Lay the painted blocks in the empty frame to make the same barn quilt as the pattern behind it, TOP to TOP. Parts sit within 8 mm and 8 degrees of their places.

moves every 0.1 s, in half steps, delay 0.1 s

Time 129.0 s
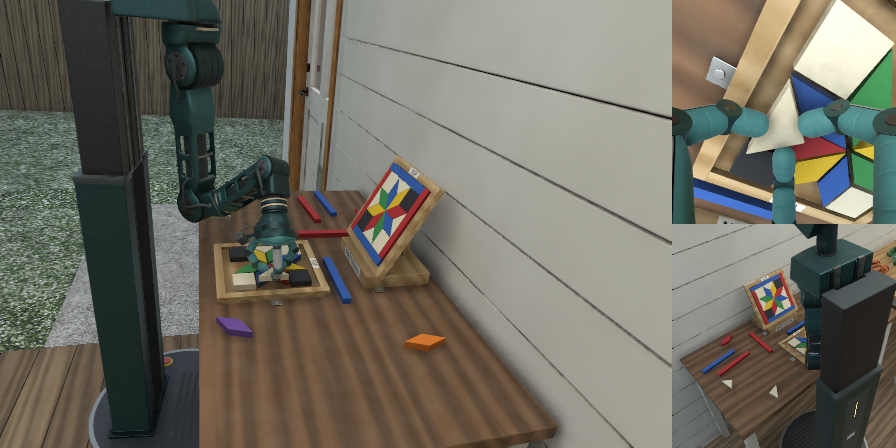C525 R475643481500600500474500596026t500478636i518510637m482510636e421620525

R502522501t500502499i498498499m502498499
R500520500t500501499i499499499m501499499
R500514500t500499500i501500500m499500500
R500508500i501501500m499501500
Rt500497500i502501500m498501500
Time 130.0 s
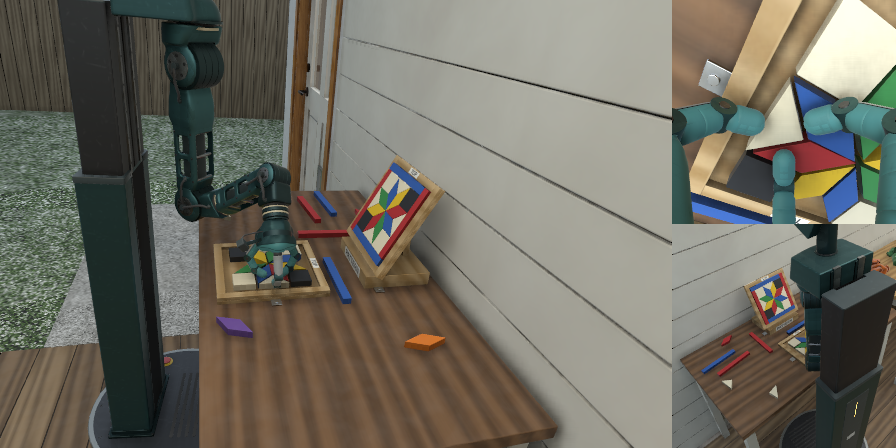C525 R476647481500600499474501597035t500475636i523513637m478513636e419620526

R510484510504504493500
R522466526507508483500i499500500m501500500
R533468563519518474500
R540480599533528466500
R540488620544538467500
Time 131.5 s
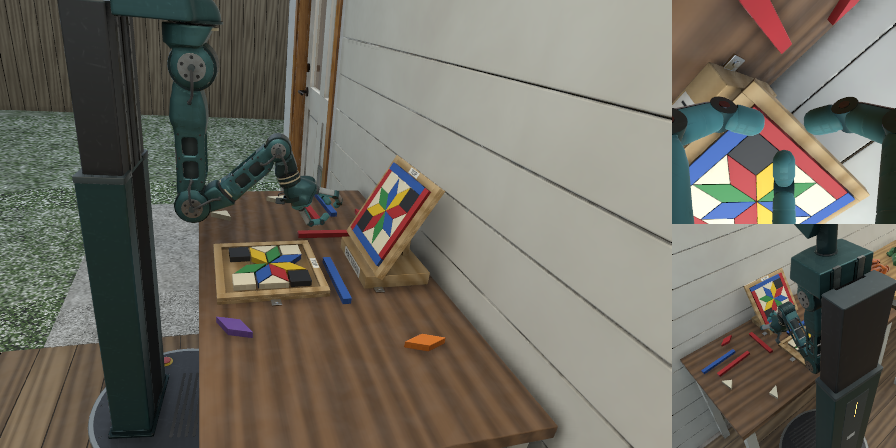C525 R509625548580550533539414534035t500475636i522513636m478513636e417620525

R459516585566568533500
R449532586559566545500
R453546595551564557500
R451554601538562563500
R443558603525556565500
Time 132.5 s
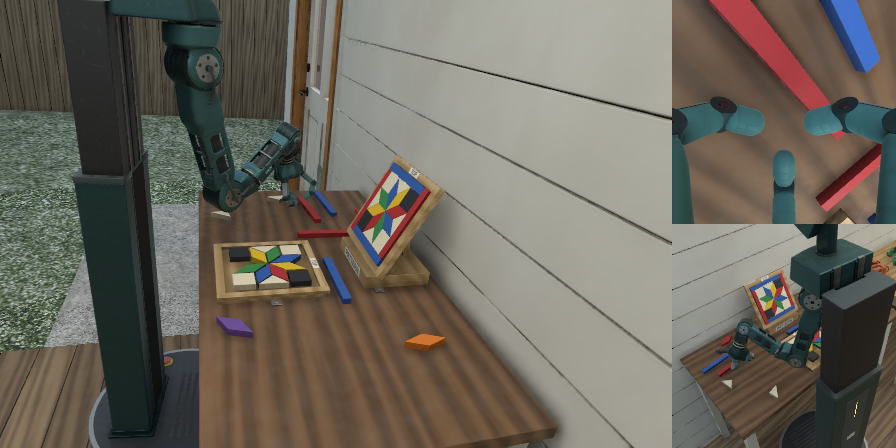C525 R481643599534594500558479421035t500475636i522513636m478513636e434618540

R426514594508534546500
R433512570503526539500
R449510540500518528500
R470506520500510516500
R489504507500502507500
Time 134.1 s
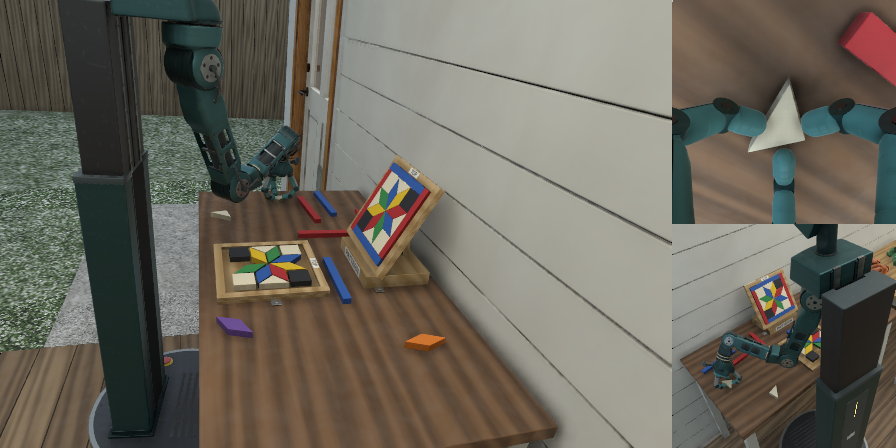C525 R463650618500600499540499408030t500476636i520512636m480512636e436615550

hold
Rt500502501i498499501m502499501
Rt500505500i495497500m504497500
Rm505497500
Rt500500499i499499499m501499499
Rt500502498i496498497m504498497
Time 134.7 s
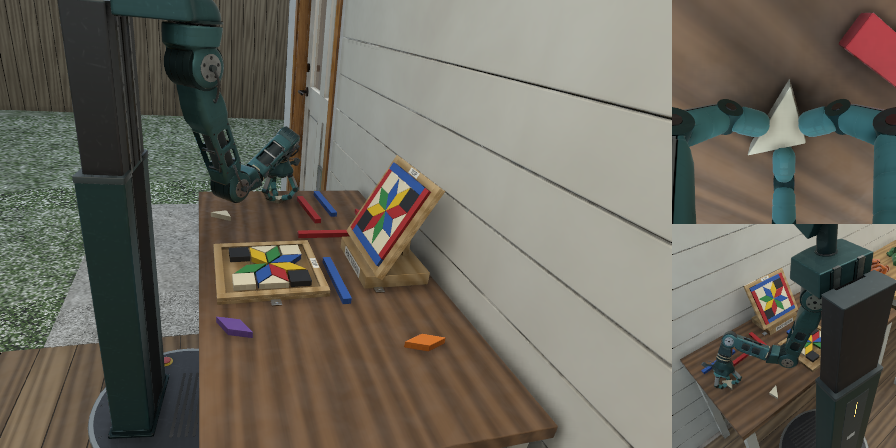C525 R463651618500600500539500408026t500479638i519511638m481511638e436615550

Ri495497496
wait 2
R500486500
R499472497502502501500
R504456484503506499500
R509450459500510500500
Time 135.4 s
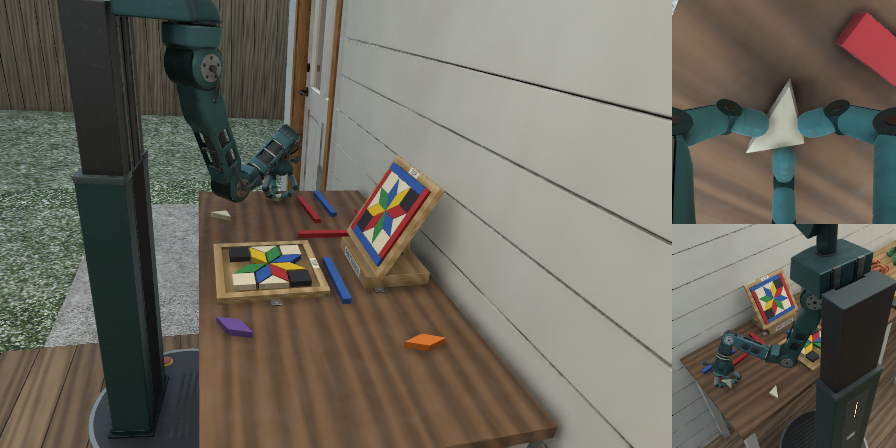C525 R463648618500600500539500408026t500478637i518510637m482510637e437615550

R519460423498520499500
R526478390500530500500
R529490372500538500500
R529492369499542502500
R530492370497548501500
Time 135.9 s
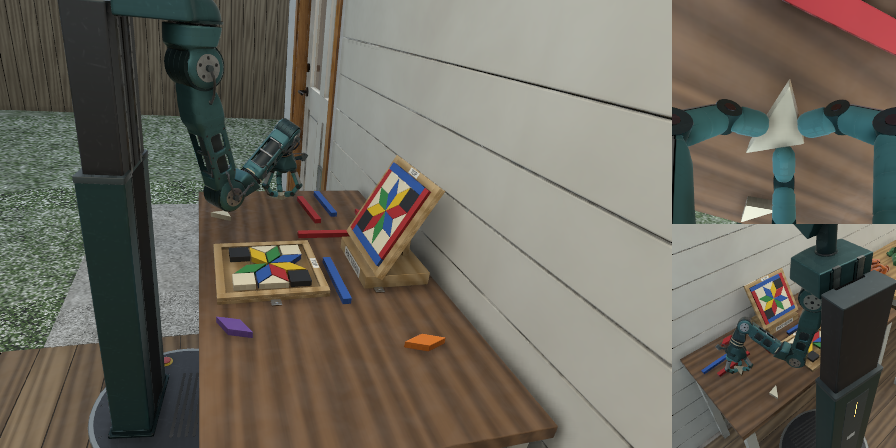C525 R468639597500600501519501402026t500478637i518510637m482510637e433618538

R529494372497552501500
R529498372497556501500
R530502370498558499500
R532504371498562499500
R532506371497566501500
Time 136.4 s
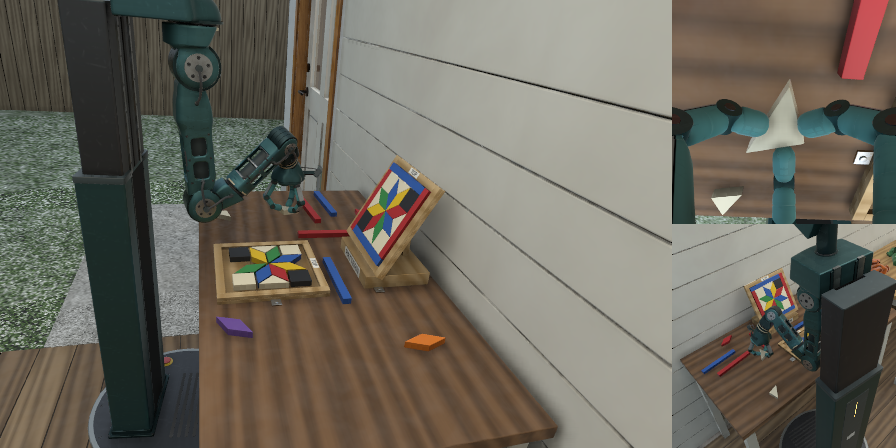C525 R475638563500600501472501404026t500478637i518510637m482510637e421620525

R530508370496568500500t500503498i497498498m503497498
R530510370496570500500
R532512371498570499500
R532514371498568499500
R531514377497562501500
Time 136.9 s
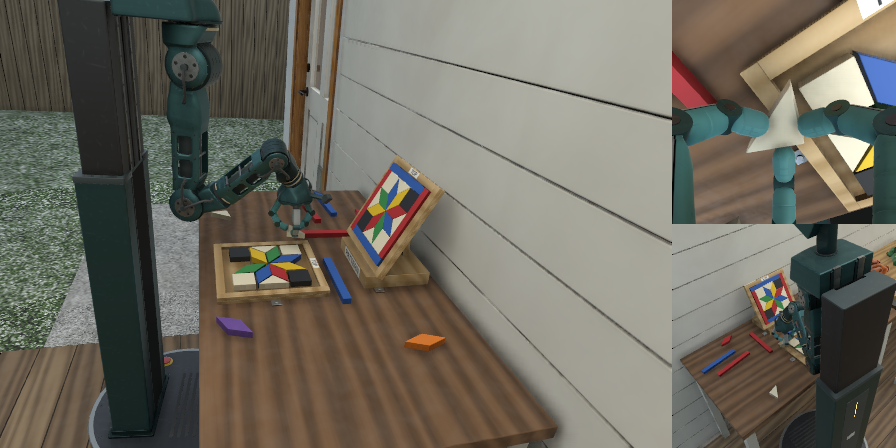C525 R483640530500600502422501437026t500478637i518510637m482510637e415620526

R526514390497554501500
R521510420496538500500
R513508450496524500500
R508504474
hold
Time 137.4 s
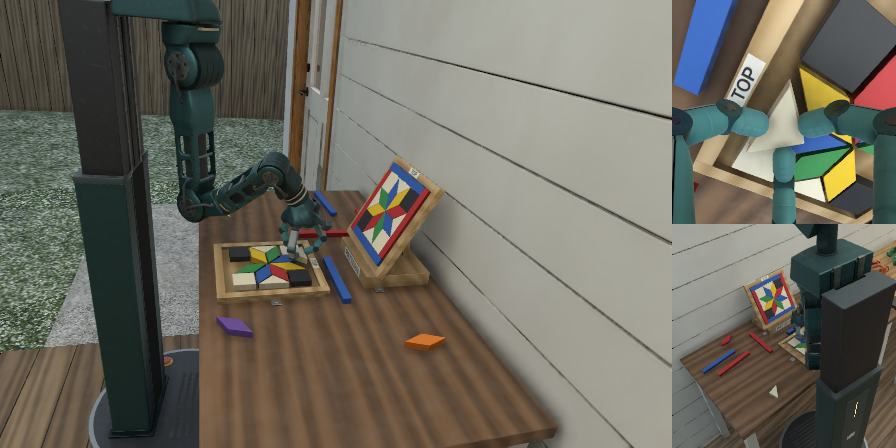C525 R489643506500600501404500474026t500478637i518510637m482510637e421620525

hold
hold
R499502502500498500500
R499504502500496500500
R499514502
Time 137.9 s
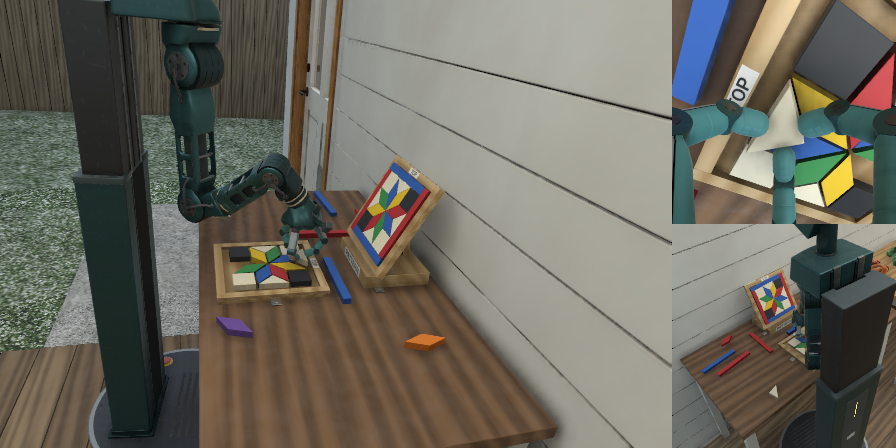C525 R489643505500600500403500474026t500478637i518510637m482510637e421620525

R499522502i498498498m502498498
R500520500t500501500i499499500m501499500
R502512501t500499500i501500500m499500500
R500508500t500498500i501501500m499501500
R500504500t500497500i502501500m498501500
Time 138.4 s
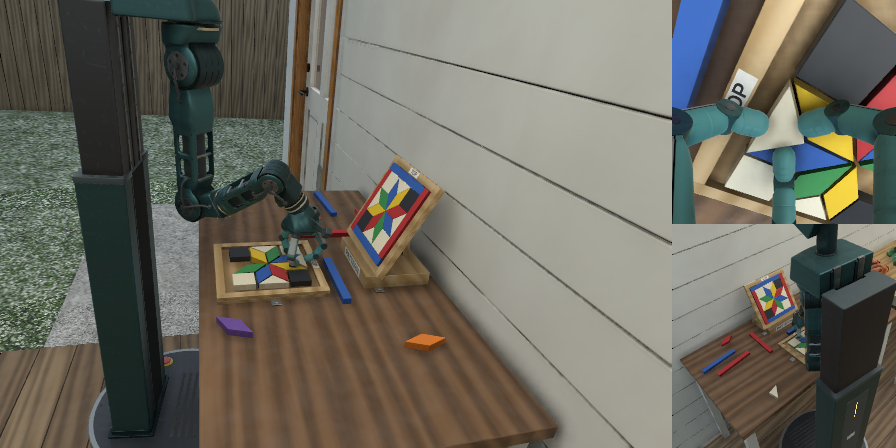C525 R489647505500600500404500473026t500478637i518510637m482510637e419620526

Rt500496500i504502500m496502500
Ri506503501m495503501
R500500500i506503501m495503501
Ri505503501m495503501
R501496498498498499500t500499500i505503501m495503501
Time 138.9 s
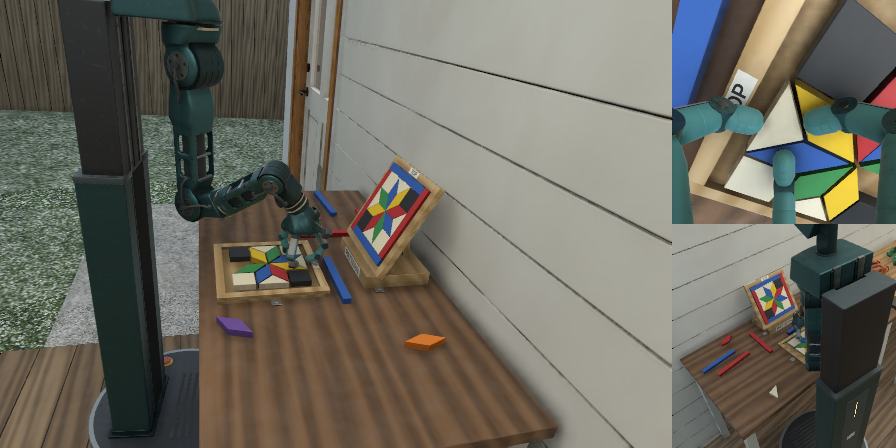C525 R489647505500600500404500473036t500473637i523513636m478513636e419620526

R507478488492494498500t500494500i509505501m491505501
R514458471481486496500t500490506i511506508m489507508
R513454441462464501500t500488512i510506512m490506512
R508460417444442509500i506503510
R510464409437430517500
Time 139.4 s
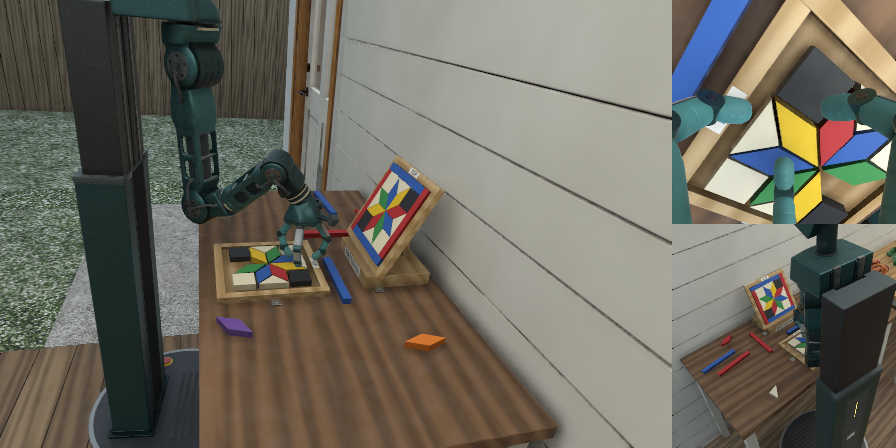C525 R491640496502598480410493456065t500462646i536521646m464521646e424620523

R520462412436426519500
R546452420435424513500
R567444430434422506500
R578440448435420504500t500498500
R580442465438420508500m501500500
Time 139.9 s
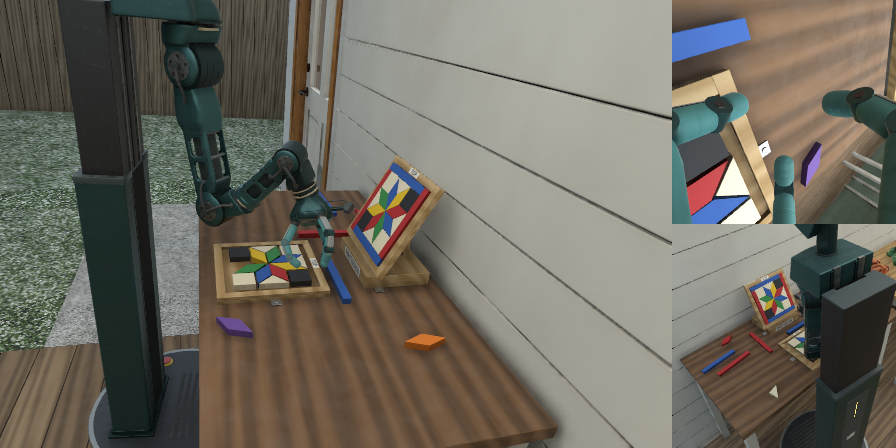C525 R502627473522573435456448427067t500460649i537521649m463521649e435618519

R578448489440418512500
R574454508441416515500
R565464530442416517500
R560474548444416521500
R552486566445416524500
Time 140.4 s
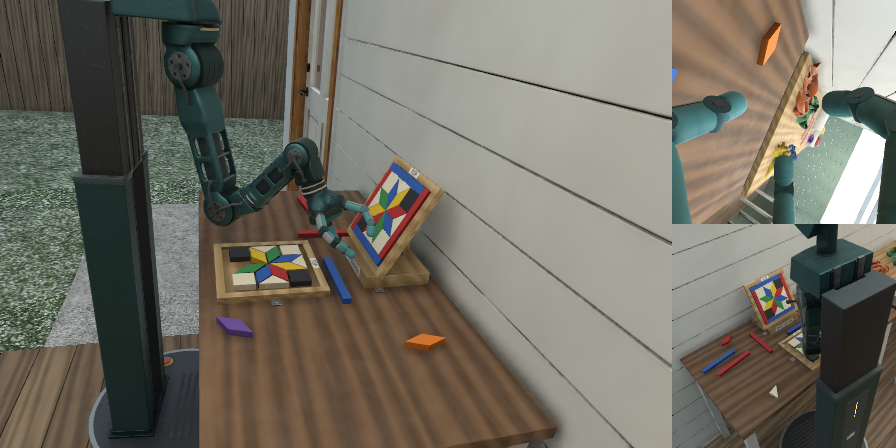C525 R522614474566542438513412454067t500458649i537521649m464521649e439617518

R542496579447416528500
R526508591449414529500
R514518596451414530500
R498528600452414532500
R484536604452416535500
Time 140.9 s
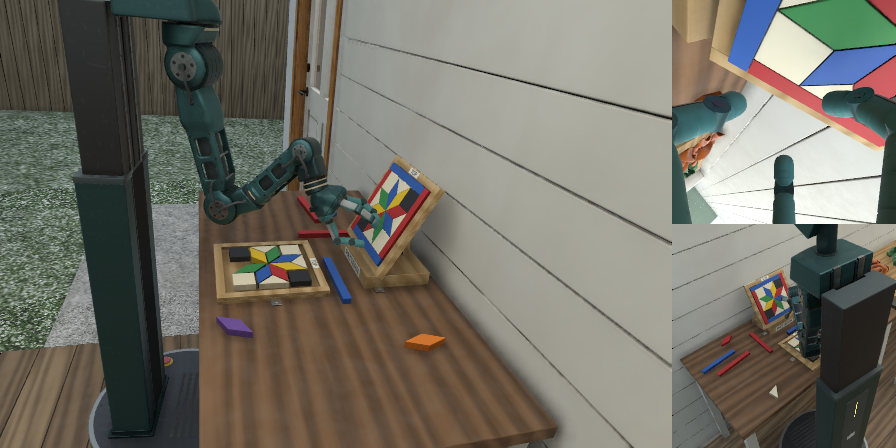C525 R531616498588543480547414522067t500458649i537521649m464521649e438618522

R469544599452416535500
R458550594455414534500
R447552585455414534500
R437554574452416535500
R432558555455424534500
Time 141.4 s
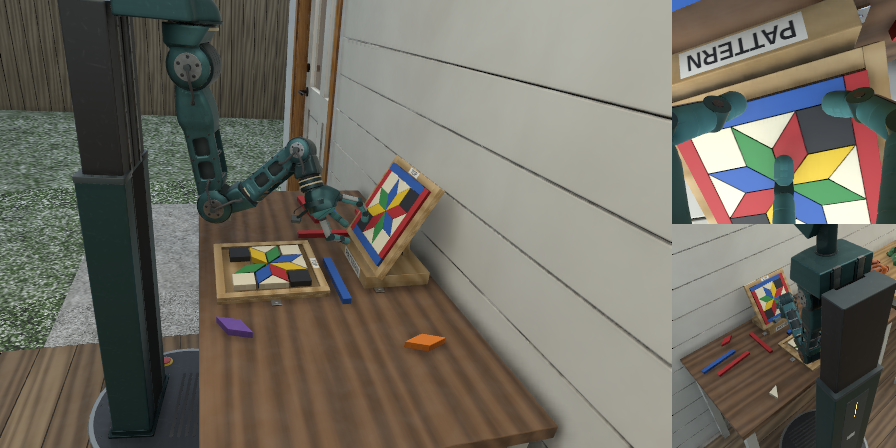C525 R520628523569569519526451583067t500458649i537521649m464521649e433619525

R432558539462436534500
R446546522475456527500
R465530510486474517500
R484516504493488508500
R495504501
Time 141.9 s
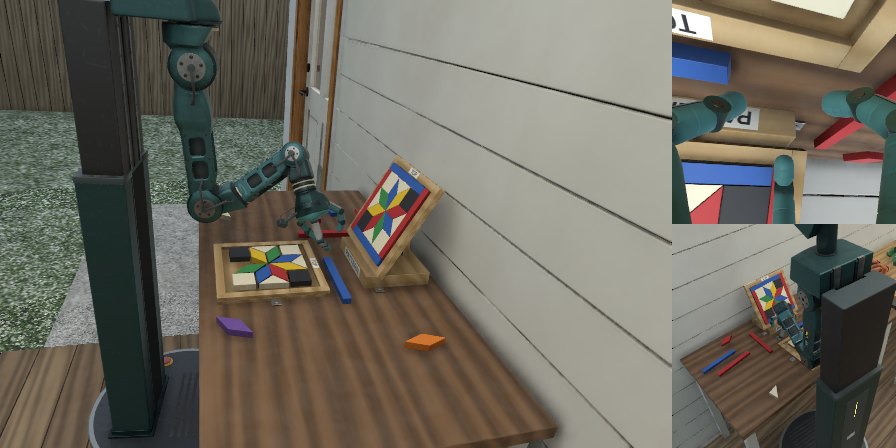C525 R506641531541588523495477597067t500458649i537521649m464521649e425620526

hold
hold
R502510501502500501500
R503520499
R501526498
R500522500
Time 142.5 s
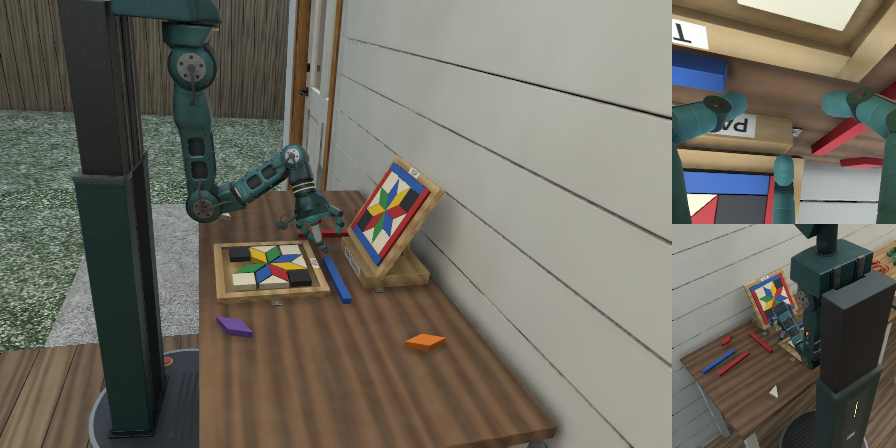C525 R506643531540588524494476597067t500458649i537521649m464521649e424620526

R500516500500502500500
R500512500
R502510492
R504508481i502501501
R506506473
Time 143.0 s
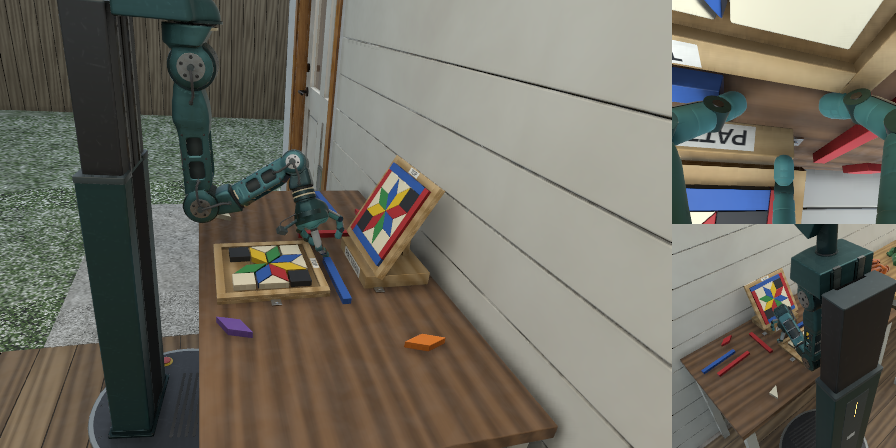C525 R506646531540588524495476597066t500458649i534520648m464521649e423620526

R506506469i503502501
R505506466i503502501
R504506465
R504506465i504502501
R506506465i504502502
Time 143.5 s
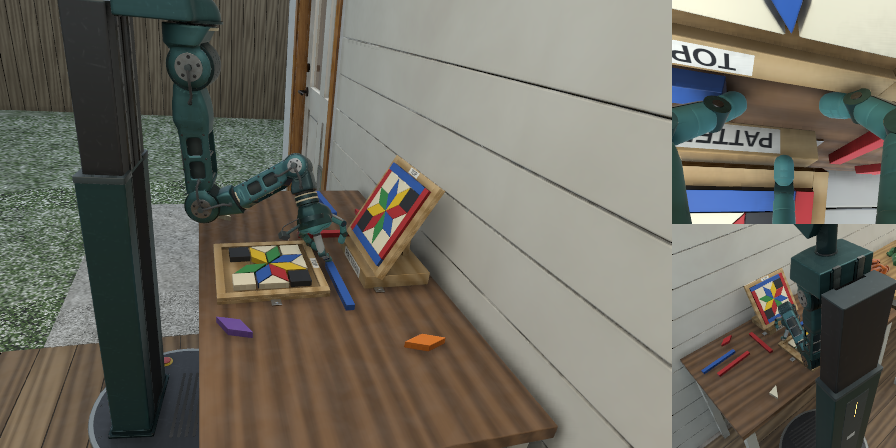C525 R508646524541588524496475597066t500458649i535520649m464521649e425620525

R506506462
R507506460i504502501
R507506460i504502501
R506506462
R501506473
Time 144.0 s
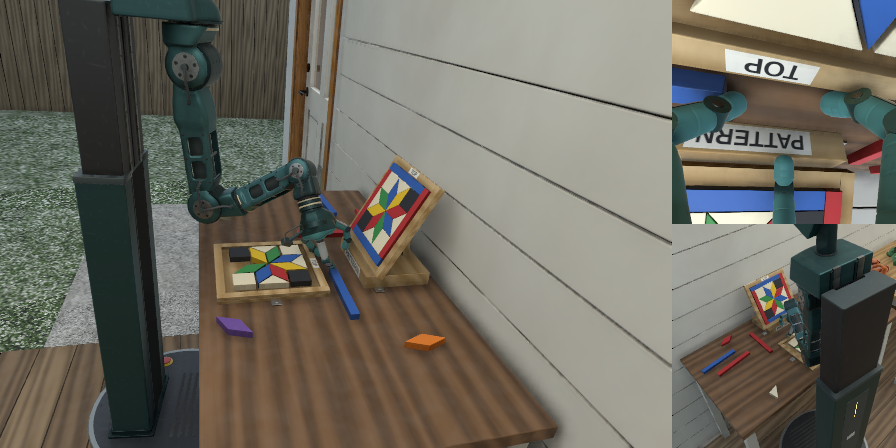C525 R511646515540588524496475597067t500458649i536521650m464521649e428620524

R498504487
R495496497
R496484500t500502497i500500497m503498496
R497474501t500506492i494496489m508496489
R500468500498498499500t500512488i489494487m510494488
